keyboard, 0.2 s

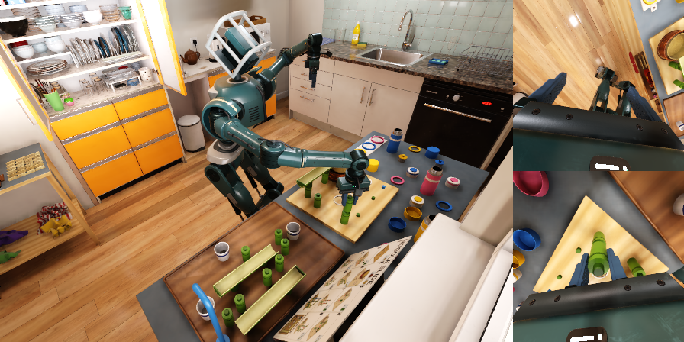R 323 755 730, 1 100 1, -100 1 -8, 31. L 277 508 1424, 0 100 -1, -5 -1 -100, 110. Base. Camera 896, -4 62 79, 100 6 0

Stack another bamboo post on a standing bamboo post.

R> f6 x7
